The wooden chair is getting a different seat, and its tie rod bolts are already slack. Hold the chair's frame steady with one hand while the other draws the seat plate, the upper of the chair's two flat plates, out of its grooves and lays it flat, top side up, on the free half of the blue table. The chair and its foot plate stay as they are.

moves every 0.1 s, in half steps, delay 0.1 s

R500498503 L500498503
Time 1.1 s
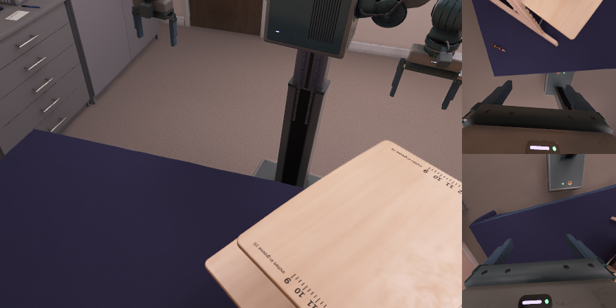C543 R442634521500600500591500458110e452528596 L614631442500600500409500542110e665527499

R503500505500502497500 L502500501
R505502509499506494500 L504502498497500503500
R511506519497514487500 L506504492495498503500
R513510528498522480500 L507508488491498505500
R520514536499530473500 L511512483489498507500
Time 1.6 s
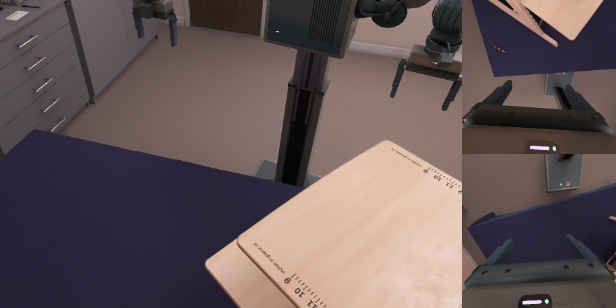C543 R443635522503600500589497455110e450530598 L614631441499600499409499542110e666528499

R521516540498534468500 L510516478485498509500
R524518540498538465500 L513520472484496510500
R527516537499538463500 L514522467483496512500
R528516533500538464500 L515524466483496512500
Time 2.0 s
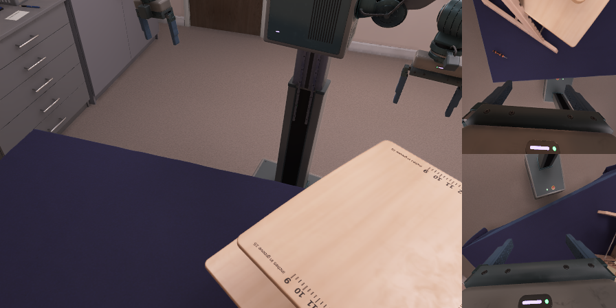C543 R446638528519598497578483440110e438543611 L616634437495600492409498541110e673533498

R527514527500536464500 L515524466481496511500
R526514521502536466500 L516524464481494511500
R525514517501534467500 L513524464481494511500
R522514510502532468500 L512522466480496512500
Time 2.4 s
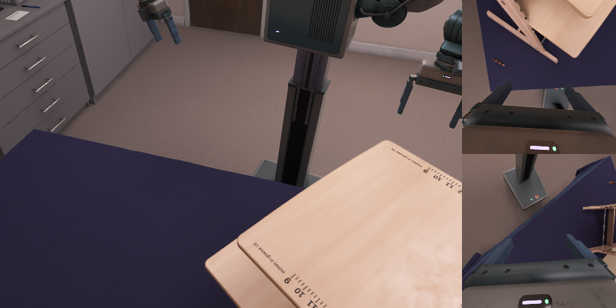C543 R450640532537592491559469426110e427566625 L618638431489598482408497539110e683542495

R522514505504530470500 L511522468481496511500
R521514499507528469500 L511522468481496511500
R525514492507528469500e478682502 L510522465483496512500
R525512484508528471500e485684493 L512522463483496512500
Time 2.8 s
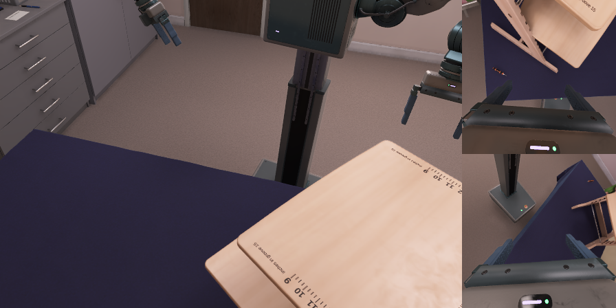C543 R453643533550585485539462416110e420593632 L619642426483594472407495537110e692552494

R529512480508526471500e491676480 L510522465483496512500
R529510474511526470500 L509520466481494511500
R531510471511524470497 L511520468481494511500
R532508464511524470500 L511520468481494511500
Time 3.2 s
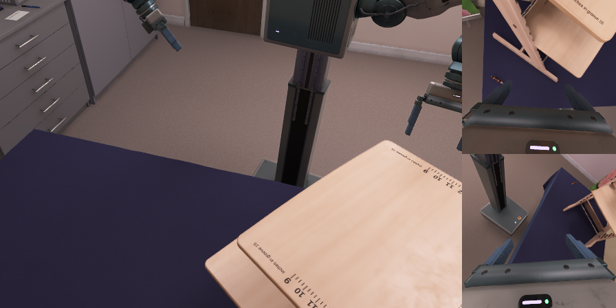C543 R457645530561576480519461410110e418621629 L621646420478590462407492535110e699563493

R531506458513524472482 L511520468481496511500
R533504452514522470500 L511520468481496511500
R533502447515522471481 L509520466481494511500
R534502442517522470500 L509518466481494511500
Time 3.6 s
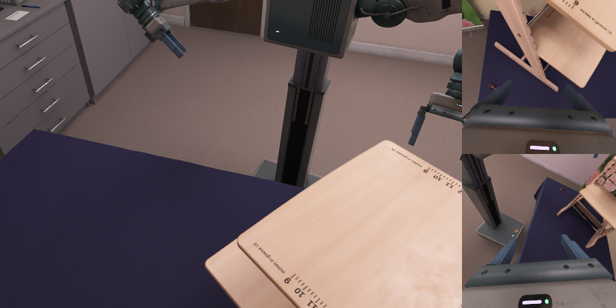C543 R462647523570567476500466406092e421645619 L622649414474584453406490534110e705576492

R532500438518522471485 L508518468481494511500
R533498434519520469500 L509516469481494511500
R537496429519520469488 L509514469480494512500
R540492422521520468500 L509514469480494512500
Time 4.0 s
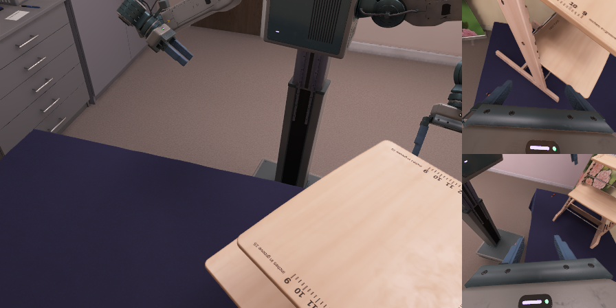C543 R467647513578557473484477404062e428665603 L623653408471577443406488532110e709588492

R542492416524520468500 L509512469482494513500
R543490409526520464500 L508512471480494512500
R545488400529520464500 L508510471480492512500
R548486390530522463500 L507508472480492512500
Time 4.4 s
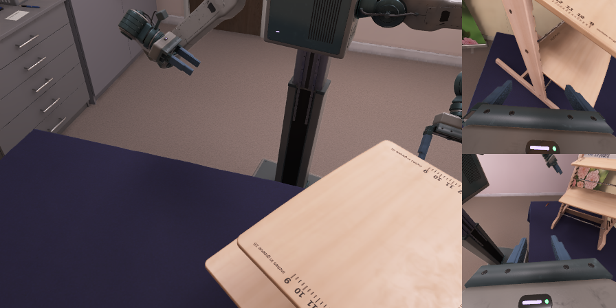C543 R474646499584546471471494405050e438679583 L625655403468569435406485530110e712602494

R551484382533522462500 L507506472480492512500e506566512
R555484375534522461500 L507504475480494512500e504562508
R557484369535522459500 L507504475479494514500e501570508
R558484367537522460500 L506502477479494514500
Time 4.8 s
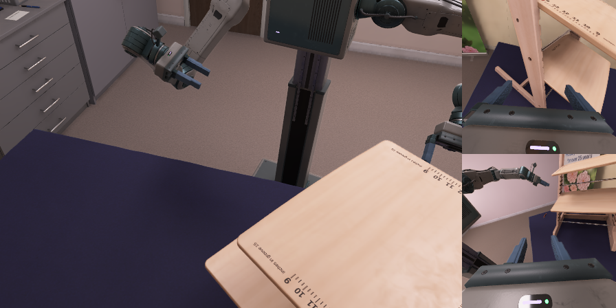C543 R482644480589533468461519410050e453688561 L626657397467559426406482528110e713613495

R558486367537522460500 L508502478479492514500
R558486367539522462500 L508500478479492514500
R558486367537522463500 L505498478477492512500
R557486369537522463500 L505498478477494512500
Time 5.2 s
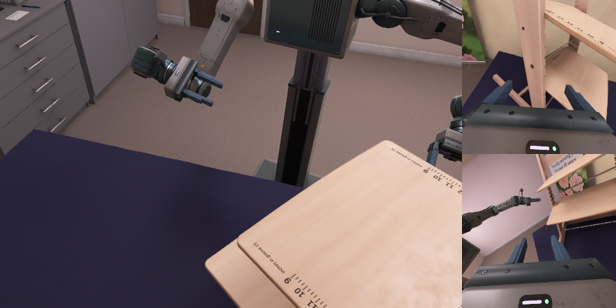C543 R492642458591520464458546422050e470688543 L627658392466547419406478527110e713625497

R557486369537522463500 L504496480477494515500
R557486369540522463500 L506496479477494515500
R558486367540522463500 L505496481477492515500
R560486368539522465500 L505496481479492514500
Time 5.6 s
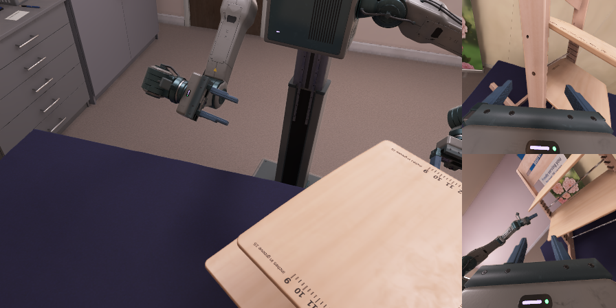C543 R502640436590510457463570439050e484685529 L627658388466534412407474526110e712637499

R560486368539522465500 L505494481479492514500
R559484370539522465500 L506494479480492512500
R559484370542522464500 L505494481480492512500
R560484371542522464500 L505494481480494512500
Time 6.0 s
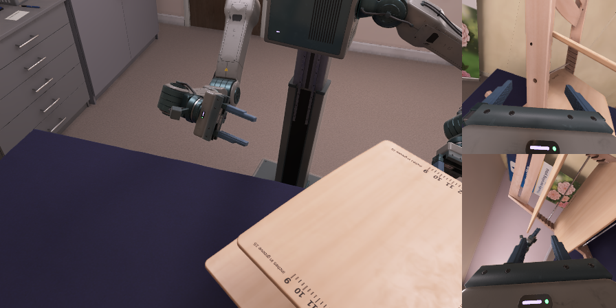C543 R512638415586503449473588461050e495678518 L628658384468521408408470525110e708649501

R559484373542522464500 L505494484481494511500
R556486383536522468500 L503494487484494510500
R549488398533520472500 L503496490488494508500
R536490421526516477500 L501496493489496507500
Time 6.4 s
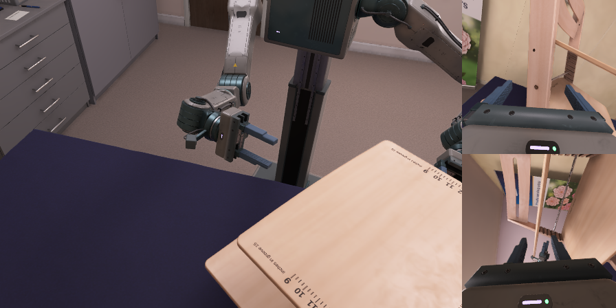C543 R523636394580500440489598485050e503668508 L629658381470509405409467525110e703659503

R522494444521512484500 L501496496
R511496468513510490500
L499494502497500500500
hold
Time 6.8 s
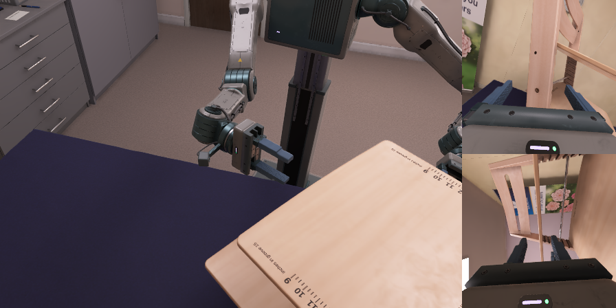C543 R529635382576500435499600499050e506660503 L629658379471504404410465525110e701664503

hold
R497496503
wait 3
R498494506 L501494506
R497492507 L501492508
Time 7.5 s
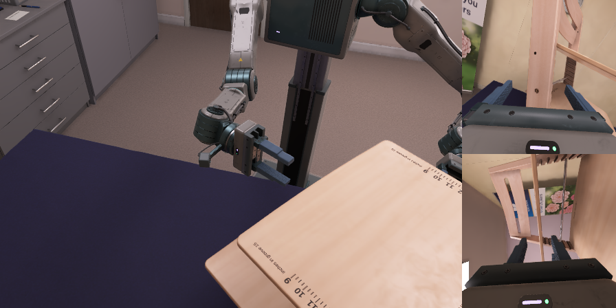C543 R529635381575500433500600500050e507660503 L629658379471503404410465526110e700664503

hold
hold
hold
hold
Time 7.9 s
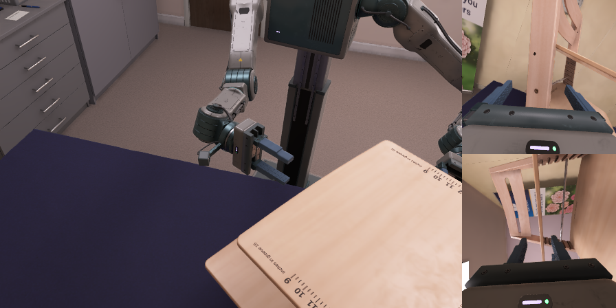C543 R529634382575500433500600500050e507660503 L629657379471503404410465526110e701663503

R507498495 L497498495
R516498487 L493498484
R533498472 L486500466
R543498460 L482500449
R553500450 L476502437
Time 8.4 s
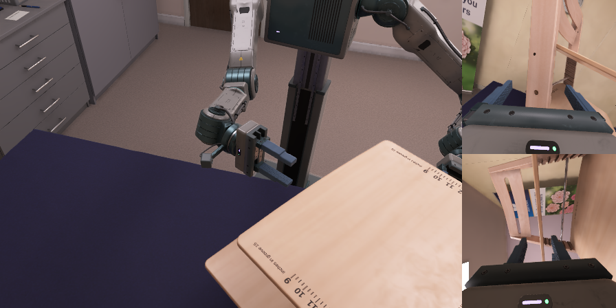C543 R531635380575500433500600500050e507658502 L629657377471503404410465526110e698667502

R556500447 L474500433
R550500453 L475500441
R542498464 L479498452
R531496474 L485498465
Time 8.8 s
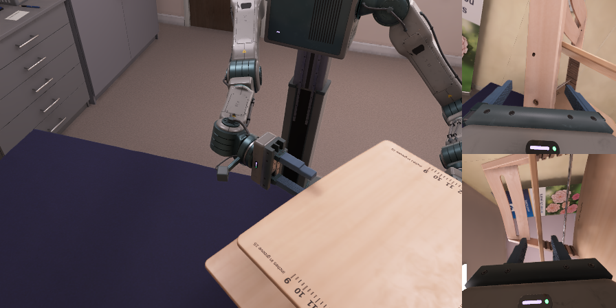C543 R540635371575500434500600500050e510647497 L625658366471503404410465526110e684677496

R524496483 L489498476
R516496493 L493496487
hold
hold
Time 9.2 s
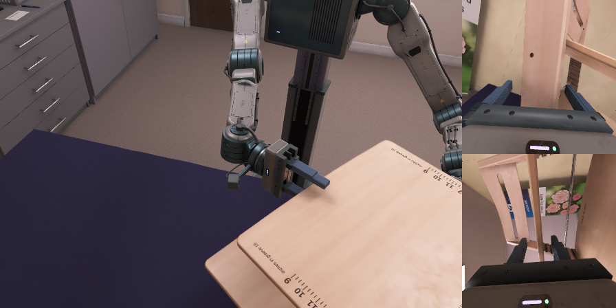C543 R544635366575500433500600500050e510637494 L623658360471503404410465526110e678680492

R499496507500500500460 L499496502500500500460
R499494507500500500460 L499496504500500500460
R499494507500500500460 L499496504500500500460
hold
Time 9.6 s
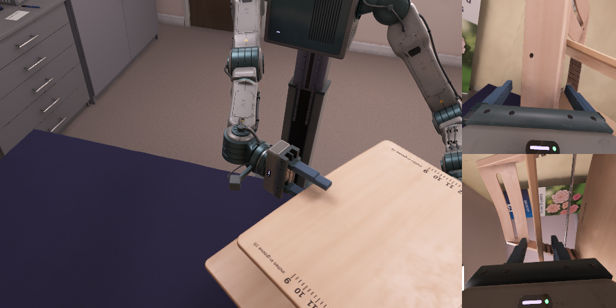C543 R545635366575500433500600500050e510636494 L623658360471503404410465526110e677681491

R499496507500500500460
R499496507500500500475 L499496504500500500460
L500496503500500500490
L500496503500500500490
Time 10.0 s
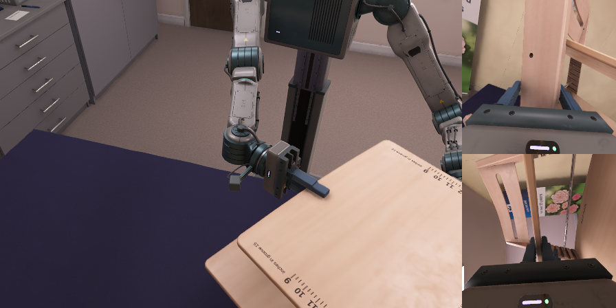C543 R545636366575500433500600500010e510636494 L623658360471503404410465526075e677681491

L500496503500500500490
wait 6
R500496510
R500496513
hold
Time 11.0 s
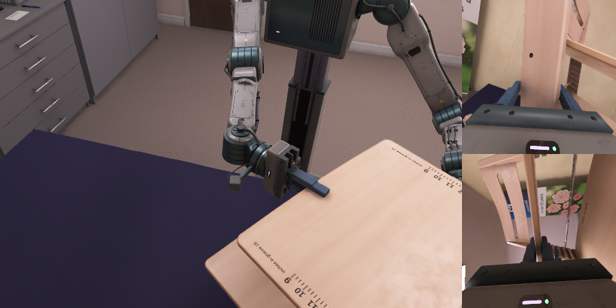C543 R545635366575500433500600500010e510636494 L623658360471504404410465526075e677680491

R500496510
hold
hold
hold
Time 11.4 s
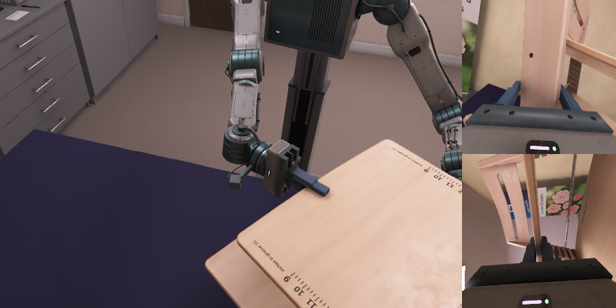C543 R545635366574500433500600500010e511638494 L623658360471504404410465526075e677680491

R500490510497498497500
R497484513495498493500
R492484519
R486482527
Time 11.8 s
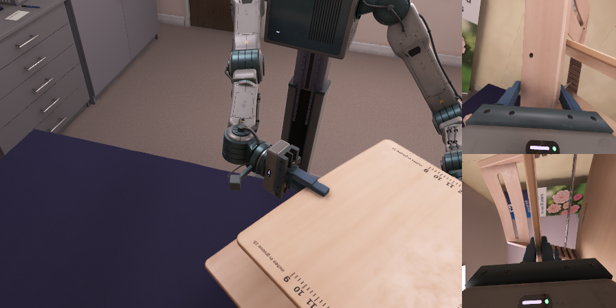C543 R545635366574499433501600499010e510638494 L623658360471504404410465526075e677680491

R478484536494500495500
R473488543
R475488544
R477490538
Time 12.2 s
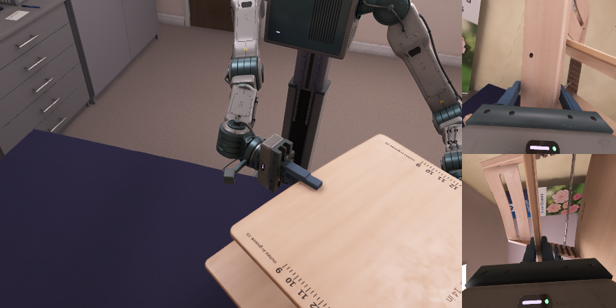C543 R541635370574499433500600500010e511646497 L623658360471504404410465526075e677680491

R486490527
R493490518
hold
hold
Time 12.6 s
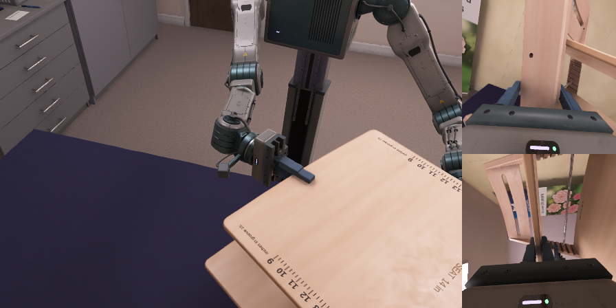C543 R539634374574499433501600499010e511652499 L623658360471504404410465526075e677680491

R499488507493500492500
hold
hold
R499490507493500492500
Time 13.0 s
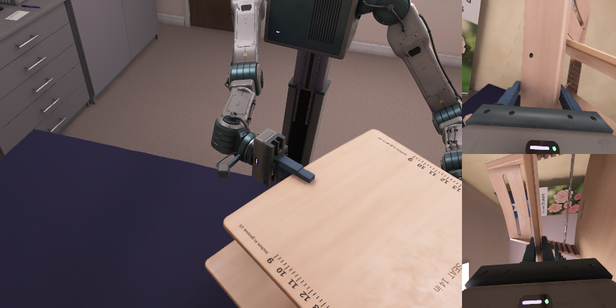C543 R539634374574498433502600498011e511653499 L623658360471504404410465526075e677680491

hold
hold
hold
R498496509
R496504512500498500523
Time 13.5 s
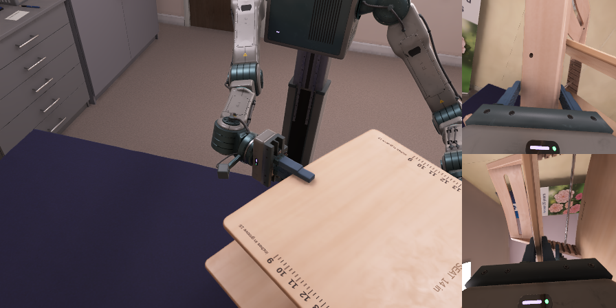C543 R539634374574496433503600498011e511653499 L623658360471504404410465526075e677680491

hold
R497500513500498500500
hold
hold
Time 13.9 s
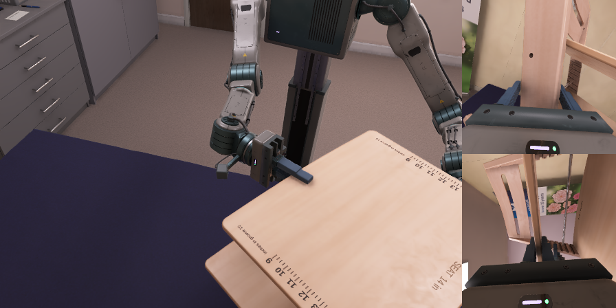C543 R538635374575499434501600499011e511653500 L623658360471504404410465526075e677680491

hold
R500500503
R505500494
R512500489
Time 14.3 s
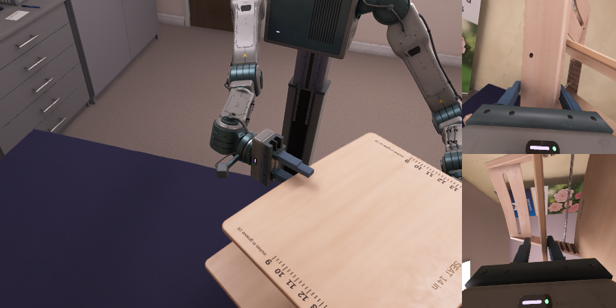C543 R538635375575497434502600498034e511654500 L623658360471504404410465526075e677681491

R519500479
R524498473
R525498472
R523496475
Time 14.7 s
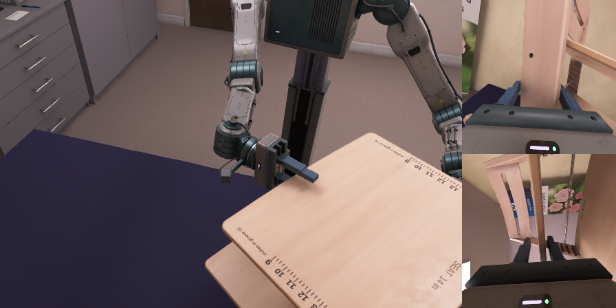C543 R541636372575497434503600498034e510649498 L623658360471504404410465526075e677680491

R518498484
R512498492
hold
hold
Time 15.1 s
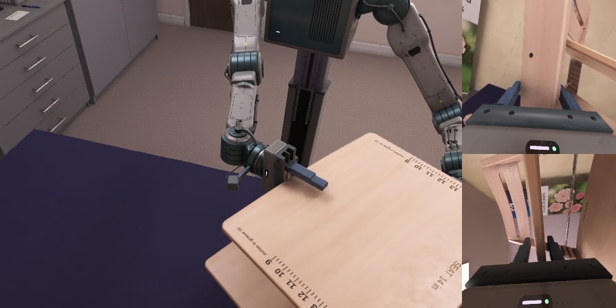C543 R544636367575497434503600498034e510640495 L623658360471504404410465526075e677680491

R501496506
R501494506500500500466
hold
hold
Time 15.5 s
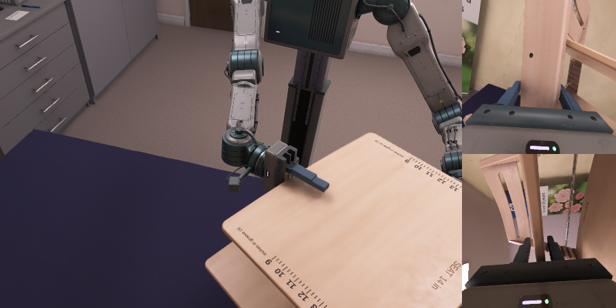C543 R544636367575497434503600498034e510639494 L623658360471504404410465526075e677680491

R499496507
hold
hold
hold
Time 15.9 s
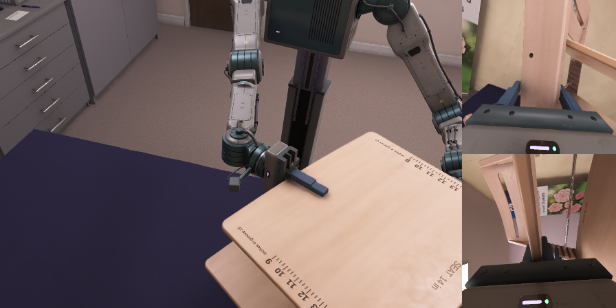C543 R545636367575497434502600498010e510639494 L623658360471504404410465526075e677680491

R499492507500500500500
hold
L500496503499500502500
hold
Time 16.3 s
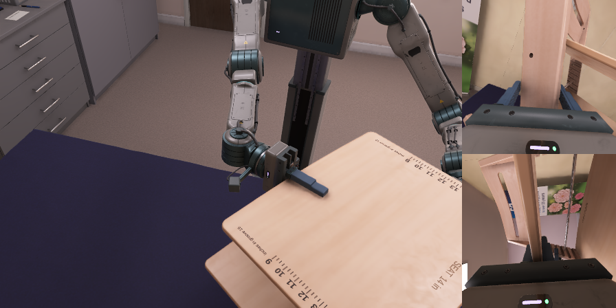C543 R545636367575497434502600498010e510639494 L623658360471504404410465526075e677680491

hold
hold
R497482510498500496500
R494474513497500495500
R491472518
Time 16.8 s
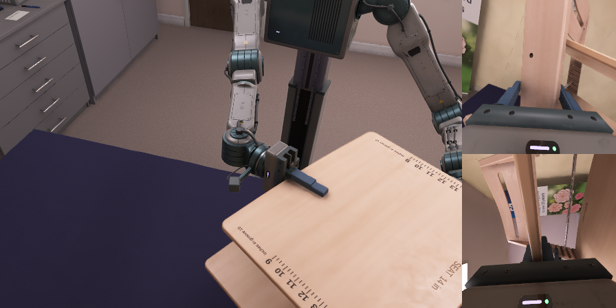C543 R545636367575498434502600498010e510639494 L623658360472503404410465525075e677681491

R488476524493500492500
R491482524
R495482519
hold
